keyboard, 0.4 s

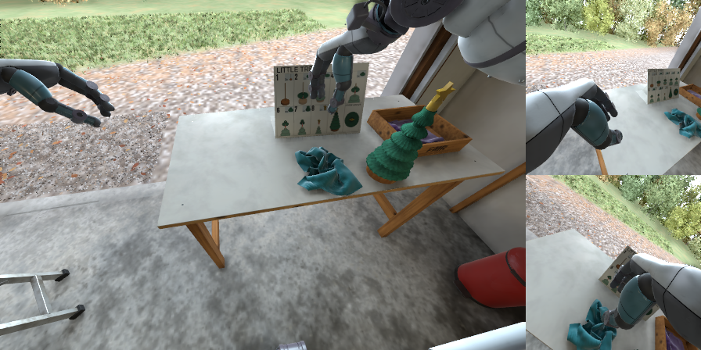R 158 235 449, -1 100 1, -32 -1 95, 55, tips 21 20 153, 30 95 155, 6 96 155. L -385 235 382, 64 77 0, 0 0 -100, 31, tips 21 -32 153, 30 -84 154, 6 -84 155. Base. Head -10 50. Camera 564, 0 77 64, 100 0 0

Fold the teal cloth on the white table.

R> d3 f86 s13 e3 x1 L> f59 w3
